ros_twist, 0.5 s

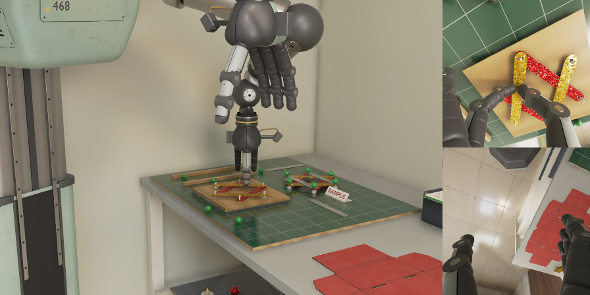R 513 -21 357, 0 0 -100, 0 100 0, 126, tips 0 -75 145, 23 74 147, 0 74 147, -23 74 147. L 146 516 50, 0 1 -100, 56 -83 0, 0, tips 0 11 145, 23 -91 138, 0 -7 146, -23 -92 137. Base. Camera 948 -688 487, -58 78 -24, 81 59 0

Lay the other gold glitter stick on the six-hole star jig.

right_twist: {linear: {x: 0.000, y: 0.000, z: 0.000}, angular: {x: 0.00, y: 0.00, z: 0.00}}
right_gripper: {position: 0.126}
right_thumb: {thumb_x: 0.000, thumb_y: 0.000, thumb_z: 0.000}
right_index: {index_x: 0.000, index_y: 0.000, index_z: 0.000}
right_middle: {middle_x: 0.000, middle_y: 0.000, middle_z: 0.000}
right_ring: {ring_x: 0.000, ring_y: 0.000, ring_z: 0.000}
left_twist: {linear: {x: 0.001, y: 0.000, z: -0.003}, angular: {x: 0.00, y: 0.00, z: 0.00}}
left_gripper: {position: 0.012}
left_thumb: {thumb_x: 0.000, thumb_y: 0.017, thumb_z: 0.003}
left_index: {index_x: 0.000, index_y: -0.022, index_z: -0.018}
left_middle: {middle_x: 0.000, middle_y: -0.024, middle_z: 0.004}
left_ring: {ring_x: 0.000, ring_y: -0.020, ring_z: -0.016}
cmd_vel: {linear: {x: 0.000, y: 0.000}, angular: {z: 0.000}}
